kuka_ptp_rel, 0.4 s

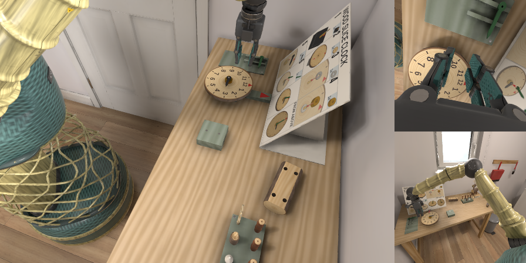R joints 133 12 28 83 147 61 154, 853 -112 100, -1 0 -100, 83 -56 -1, 32. Torso joints 471. Base. Camera 497 -782 687, 15 57 -81, 96 -28 -3

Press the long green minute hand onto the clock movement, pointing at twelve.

PTP_REL {A1 -8.54, A2 -5.81, A3 2.12, A4 -16.46, A5 1.72, A6 5.74, A7 -1.26}
